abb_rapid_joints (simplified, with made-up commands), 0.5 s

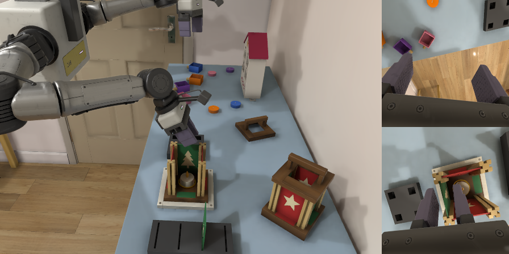R joints 109 73 -111 110 -107 62 46, 545 -424 162, 51 -3 -86, -7 -100 -1, 26. L joints 102 16 -76 85 100 -100 -128, 529 -1 323, 6 -13 -99, -36 -93 10, 94. Torso joints 504. Base. Camera 571 -1062 617, -3 83 -55, 100 5 1
T_ROB_R: MoveAbsJ [109.2,72.6,-111.5,109.8,-107.3,62.4,46.5], v10, fine, tool0;
T_ROB_R: g_MoveTo 25.8;
T_ROB_L: MoveAbsJ [102.4,15.8,-76.0,85.4,100.0,-99.6,-128.5], v10, fine, tool0;
T_ROB_L: g_MoveTo 94.0;
Set_torso [503.6];
Set_base [0.0,0.0,0.0];

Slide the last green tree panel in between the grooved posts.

T_ROB_R: MoveAbsJ [112.2,71.6,-112.9,103.0,-109.7,69.5,60.1], v150, fine, tool0;
Set_base [-0.1,0.0,0.0];
